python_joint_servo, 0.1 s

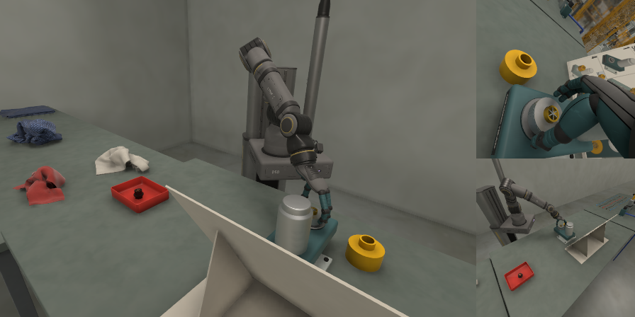R joints 70 35 66 118 -55 18 19, 505 -39 954, 0 0 -100, 98 21 0, 70, tips 12 -2 104, 18 80 105, 3 81 105. Torso joints 578. Base. Camera 1006 -305 1308, -91 13 -38, 13 99 3
arm.servo_j([1.218, 0.615, 1.159, 2.063, -0.956, 0.306, 0.331])
arm.gripper.move(0.070)
arm.move_thumb(0.012, -0.002, 0.104)
arm.move_index(0.018, 0.080, 0.105)
arm.move_middle(0.003, 0.081, 0.105)
torso.move(0.578)
base.move(0.000, 0.000, 0.000)

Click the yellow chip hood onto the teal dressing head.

arm.servo_j([1.104, 0.600, 1.164, 1.989, -0.929, 0.373, 0.377])
arm.gripper.move(0.060)
arm.move_thumb(0.013, 0.003, 0.105)
arm.move_index(0.018, 0.077, 0.106)
arm.move_middle(0.003, 0.078, 0.105)
